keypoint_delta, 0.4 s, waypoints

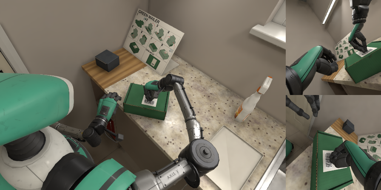R 73 705 583, -1 100 -1, -74 0 67, 0, tips 16 41 124, 21 50 125, 4 49 124, -13 51 122, -27 53 110. L -85 661 517, 23 61 76, -17 79 -59, 18, tips 15 -30 125, 21 -63 126, 4 -64 125, -12 -64 122, -28 -66 110. Base. Camera 1708, 4 76 65, 100 -5 0

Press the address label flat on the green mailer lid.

R509507538501501499501501499t500505498i499498499m500501501r501501500l500500500 L501501502498504497500497503t500500500i500500500m500500500r500500500l500500500 B500500500
